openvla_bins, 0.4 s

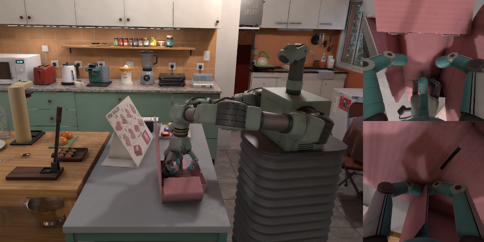R -57 258 1435, -19 94 27, 15 30 -94, 0, tips 0 -8 129, 5 4 130, -6 4 130. L -8 198 1262, -3 95 30, -77 17 -62, 52, tips 0 32 133, 35 -20 134, -26 -15 133. Base. Camera 693, 2 -95 -31

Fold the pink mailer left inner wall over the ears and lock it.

128 128 128 128 128 128 14 128 128 128 128 128 128 128 128 128 140 114 90 152 111 119 81 128 128 128 123 130 128 128 128 128 128 128 128
